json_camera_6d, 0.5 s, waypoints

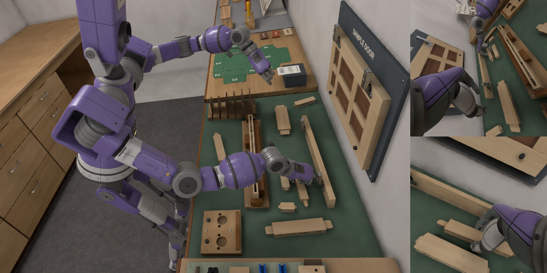R 363 166 1054, 20 56 80, 98 -8 -19, 25, tips 15 24 125, 24 64 126, 7 65 126, -10 40 67. L 272 -249 1204, 55 49 68, -29 -64 71, 19, tips 15 -23 125, 15 -71 125, 6 -44 74, -10 -40 66. Base. Camera 908, -19 -72 -67
{"right": {"position": [0.363, 0.166, 1.054], "rotation": [0.042, -0.824, 0.566, 0.980, -0.078, -0.186], "gripper": 0.025, "thumb": [0.015, 0.024, 0.125], "index": [0.024, 0.064, 0.126], "middle": [0.007, 0.065, 0.126], "ring": [-0.010, 0.040, 0.067]}, "left": {"position": [0.272, -0.249, 1.204], "rotation": [-0.785, 0.584, 0.207, -0.293, -0.644, 0.707], "gripper": 0.019, "thumb": [0.015, -0.023, 0.125], "index": [0.015, -0.071, 0.125], "middle": [0.006, -0.044, 0.074], "ring": [-0.010, -0.040, 0.066]}, "base": [0.000, 0.000, 0.000]}

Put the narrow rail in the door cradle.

{"right": {"position": [0.363, 0.166, 1.055], "rotation": [0.042, -0.824, 0.565, 0.980, -0.077, -0.185], "gripper": 0.006, "thumb": [0.018, 0.054, 0.114], "index": [0.021, 0.049, 0.120], "middle": [0.006, 0.051, 0.120], "ring": [-0.010, 0.040, 0.061]}, "left": {"position": [0.272, -0.249, 1.204], "rotation": [-0.785, 0.584, 0.207, -0.293, -0.644, 0.707], "gripper": 0.020, "thumb": [0.015, -0.023, 0.124], "index": [0.015, -0.071, 0.126], "middle": [0.006, -0.044, 0.075], "ring": [-0.010, -0.040, 0.066]}, "base": [0.001, 0.000, 0.000]}
